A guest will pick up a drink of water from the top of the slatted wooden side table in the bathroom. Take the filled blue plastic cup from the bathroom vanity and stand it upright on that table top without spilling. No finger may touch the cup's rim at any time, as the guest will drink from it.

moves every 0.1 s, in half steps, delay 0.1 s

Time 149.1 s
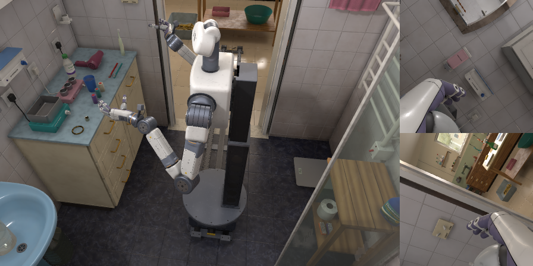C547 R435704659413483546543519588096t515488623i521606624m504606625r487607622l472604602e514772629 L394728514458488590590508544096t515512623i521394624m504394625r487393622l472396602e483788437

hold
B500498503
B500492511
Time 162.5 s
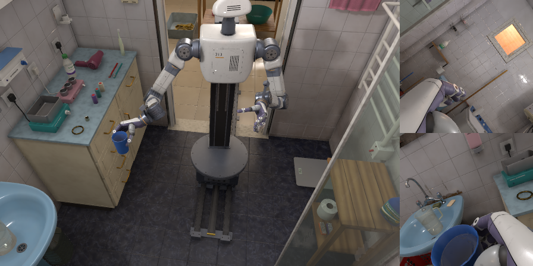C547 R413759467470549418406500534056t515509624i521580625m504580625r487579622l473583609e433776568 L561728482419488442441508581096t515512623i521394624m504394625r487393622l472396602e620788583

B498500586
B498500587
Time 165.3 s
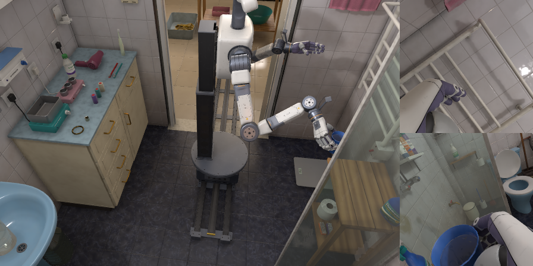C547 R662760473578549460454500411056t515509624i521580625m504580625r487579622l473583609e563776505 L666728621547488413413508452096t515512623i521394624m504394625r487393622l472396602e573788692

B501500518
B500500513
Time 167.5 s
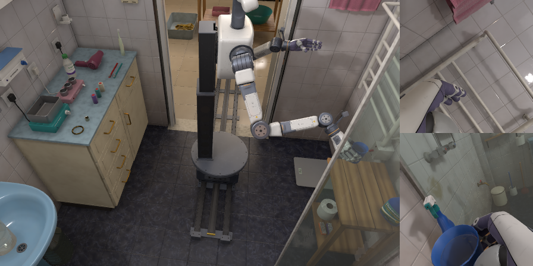C547 R694782471585551484481499402056t515509624i521580625m504580625r487579622l473583609e576773506 L665728628552488415415508447096t515512623i521394624m504394625r487393622l472396602e568788694

R545596481502476501500e522494507
R536600485501480503500e526498512
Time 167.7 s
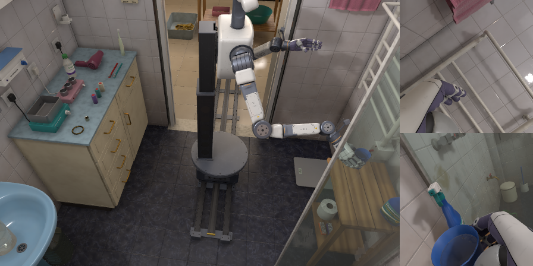C547 R701794469586551493492500400056t515509624i521580625m504580625r487579622l473583609e579772507 L665727628552488415415508447096t515512623i521394624m504394625r487393622l472396602e568788694

R525604490499486502500e530504524
R519602493e536508533
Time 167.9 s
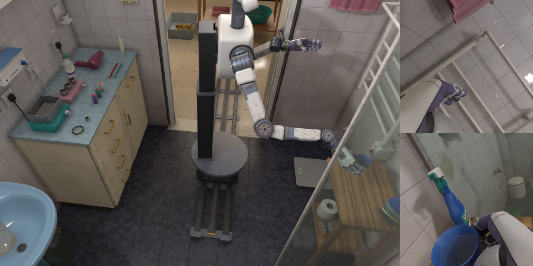C547 R703802468586552497497500400056t515509624i521580625m504580625r487579622l473583609e581772507 L665728628552488415415508447096t515512623i521394624m504394625r487393622l472396602e568788694

R511596498
R506580499
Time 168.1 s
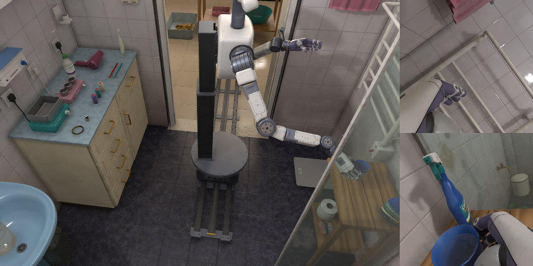C547 R705814467586552499499499400056t515509624i521580625m504580625r487579622l473583609e586773513 L665728628552488415415508447096t515512623i521394624m504394625r487393622l472396602e568788694

R502560501500500500500
R499542502
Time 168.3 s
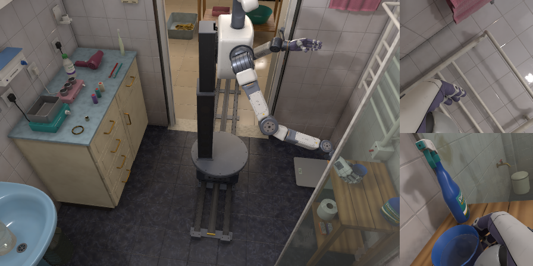C547 R706820467586552499499499400056t515509624i521580625m504580625r487579622l473583609e588773515 L665728628552488415415508447096t515512623i521394624m504394625r487393622l472396602e568788694

R500528500
R500522500
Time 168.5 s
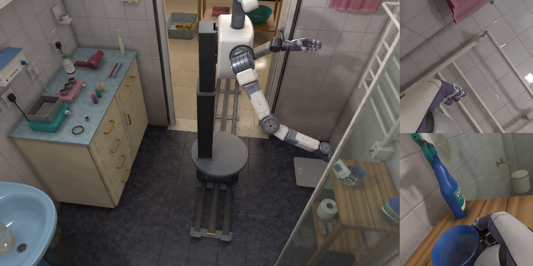C547 R706824467586551499499499400056t515509624i521580625m504580625r487579622l473583609e591774517 L665728628552488415415508447096t515512623i521394624m504394625r487393622l472396602e568788694

R500512500
hold
